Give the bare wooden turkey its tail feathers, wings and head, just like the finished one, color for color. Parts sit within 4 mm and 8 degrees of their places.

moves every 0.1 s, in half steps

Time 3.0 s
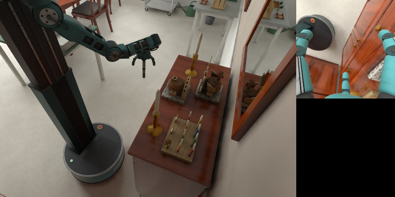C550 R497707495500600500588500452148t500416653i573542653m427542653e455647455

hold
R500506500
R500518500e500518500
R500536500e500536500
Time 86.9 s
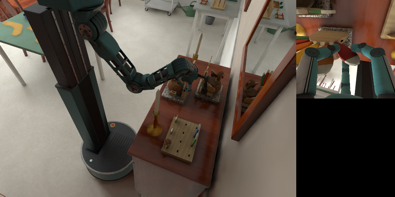C550 R557683430510597522421521442033t500477652i520512652m477513652e488672422

R498498499t500497500i503502500m500500501
R496490494t500494500i505503500m497502500
R494478486
R491462478497500501500
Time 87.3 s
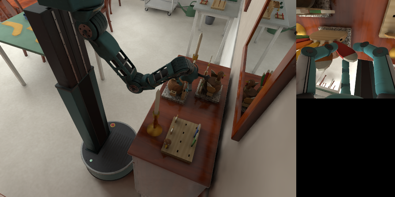C550 R556680428510597522421521442041t500471653i525514652m475515652e489671421

R489452468493500501500
R493446447473504500500
R499450421452506498500
R513468403436508499500
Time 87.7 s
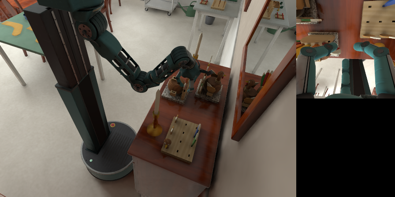C550 R555670414511599498419508441043t500470653i525515652m474515652e495666418

R526490392426510501500
R533510387422510508500
R535526386424510518500
R536542388428510527500
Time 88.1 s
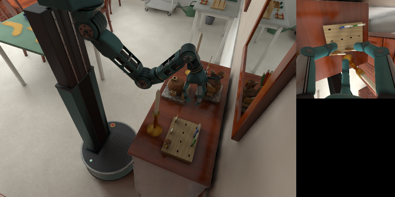C550 R562672389501586448417472452043t500470653i525515652m474515652e499663421

R534554394435508536500
R528558409448508541500
R523558424461506541500
R516554441472504537500
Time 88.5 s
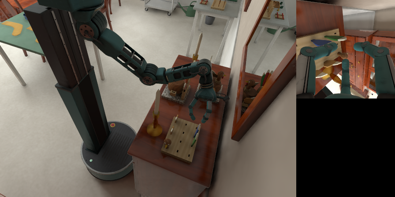C550 R566683371476560424428436472043t500470653i525515652m474515652e505658423

R511546456482502531500
R505534471488500523500
R502524483495498515500
R499514493498498508500
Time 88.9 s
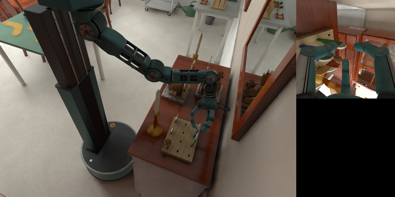C550 R567689365467550420439424478043t500470653i525515652m474515652e511650421

R499506497
hold
hold
R497514492t500504500i497498500m503498500
R495528484500502500500t500505500i496498500m504498500
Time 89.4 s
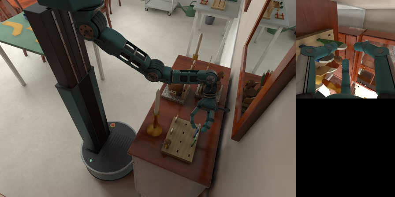C550 R567690364467550420439424478042t500471653i525514652m474515652e511650421

R492538480t500505500i496498500m504498500
R492536480t500505500i496498500m504498500
R491534482501500498500t500505500i496498500m504498500
R492530485t500505500i496498500m504498500
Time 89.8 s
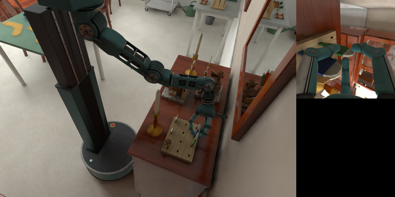C550 R565697361466550420439424479031t500477653i521512652m478512652e510650418

R495524488t500505500i496498500m504498500
R497516492t500505500i496498500m504498500
R497508496t500505500i496498500m504498500
Rt500505500i496497500m504498500
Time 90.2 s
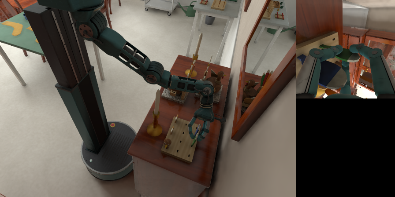C550 R564701358466550420439424478019t500484653i516509653m483510652e510650417

Rt500505500i496497500m504497500
Rt500505500i496497500m504497500
Rt500505500i495497500m504497500
Rt500501500i495497500m502499500
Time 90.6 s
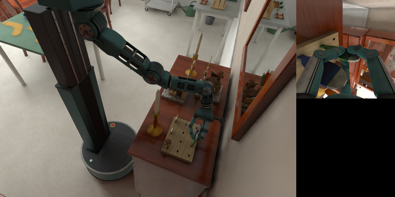C550 R564701359466550420439424478009t500490653i511506653m487507653e509651417

Ri495497499m500500499
Ri495497499
R500498500t500506497i493496496m508495496
R500488500t500518490i480489486m523487486
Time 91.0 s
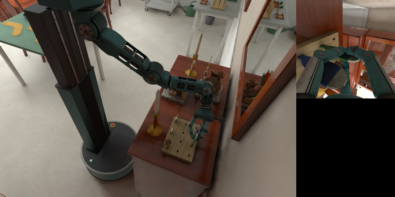C550 R564701359466550420439424478007t500490653i507504653m486508653e509651417

R500478500t500526483i470483473m534480474
R500470500t500528480i467481468m536479468
R503464499m536479469
R501458498t500526481i468482469
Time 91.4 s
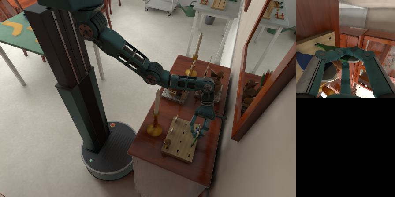C550 R564696359466550420439424478000t500494651i505503651m489507652e509651418

R497452501498500499500
R486450506499498493500
R472448515503496486500
R456452538516498481500
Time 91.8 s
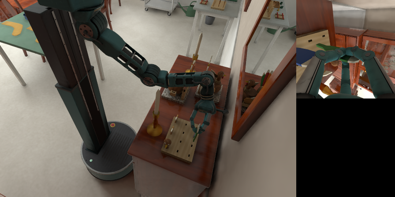C550 R562685360470553420435428476000t500494651i505503651m489507652e505657419

R448460563531498478500
R451476587547500474500
R459494603556504473500
R469508610563504473500
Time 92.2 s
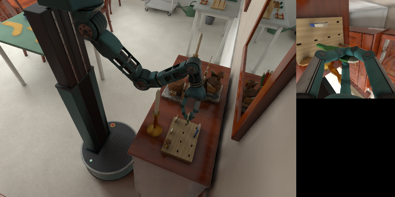C550 R552681377483578440424451458000t500494651i505503651m489507652e497665420

R474518613566504475500
R481524609571502480500
R485526605573500483500
R496526588567498487500
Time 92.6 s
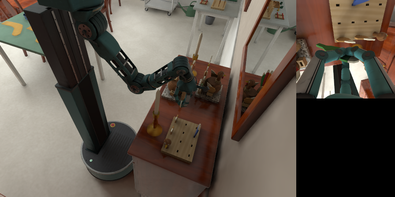C550 R548686401497598483419488443000t500494651i505503651m489507652e489670418

R503524569557498489500
R509520549537500494500
R511516535
R510510521
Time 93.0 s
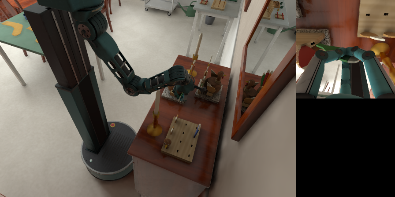C550 R550690413502600510419508442000t500494651i505503651m489507652e485673418

hold
hold
hold
R500500504
